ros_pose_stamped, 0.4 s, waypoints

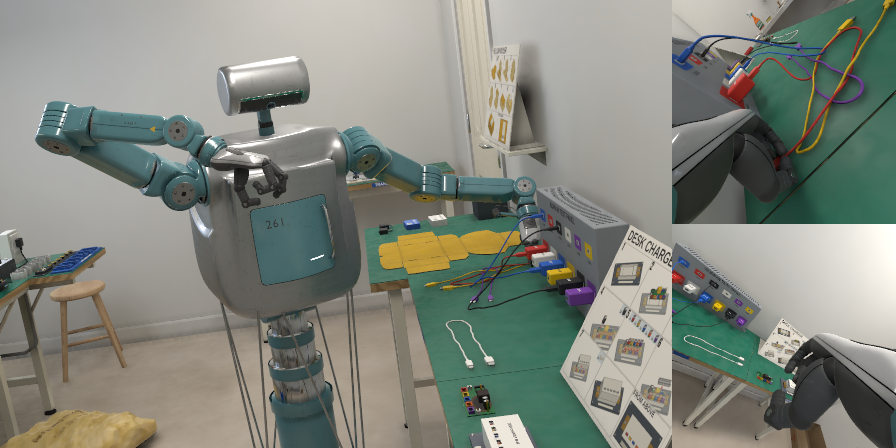R 424 -151 1171, 18 19 -97, 68 68 26, 18, tips 17 24 106, 17 70 108, 7 44 74. L 184 668 796, 3 3 -100, -86 51 -1, 0, tips 18 -38 106, 19 -55 107, 7 -43 74. Base. Camera 1900 -671 1424, -90 40 -20, 43 89 -15
right_pose: {position: {x: 0.4241, y: -0.1509, z: 1.1712}, orientation: {x: 0.379, y: 0.916, z: 0.122, w: 0.050}}
right_gripper: {position: 0.0178}
right_thumb: {thumb_x: 0.0167, thumb_y: 0.0239, thumb_z: 0.1059}
right_index: {index_x: 0.0169, index_y: 0.0696, index_z: 0.1076}
right_middle: {middle_x: 0.0066, middle_y: 0.0437, middle_z: 0.0739}
left_pose: {position: {x: 0.1835, y: 0.6679, z: 0.7955}, orientation: {x: -0.497, y: 0.868, z: 0.005, w: 0.017}}
left_gripper: {position: 0.0000}
left_thumb: {thumb_x: 0.0175, thumb_y: -0.0376, thumb_z: 0.1063}
left_index: {index_x: 0.0187, index_y: -0.0554, index_z: 0.1072}
left_middle: {middle_x: 0.0065, middle_y: -0.0431, middle_z: 0.0742}
base: {forward: 0.0000, left: 0.0000, turn_left: 0.000}

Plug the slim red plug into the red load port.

right_pose: {position: {x: 0.4242, y: -0.1502, z: 1.1713}, orientation: {x: 0.376, y: 0.918, z: 0.119, w: 0.050}}
right_gripper: {position: 0.0189}
right_thumb: {thumb_x: 0.0167, thumb_y: 0.0231, thumb_z: 0.1071}
right_index: {index_x: 0.0168, index_y: 0.0706, index_z: 0.1076}
right_middle: {middle_x: 0.0066, middle_y: 0.0437, middle_z: 0.0740}
left_pose: {position: {x: 0.1818, y: 0.6682, z: 0.8028}, orientation: {x: -0.497, y: 0.868, z: 0.007, w: 0.015}}
left_thumb: {thumb_x: 0.0185, thumb_y: -0.0434, thumb_z: 0.1034}
left_index: {index_x: 0.0197, index_y: -0.0492, index_z: 0.1049}
left_middle: {middle_x: 0.0065, middle_y: -0.0431, middle_z: 0.0712}
base: {forward: -0.0001, left: 0.0002, turn_left: 0.000}
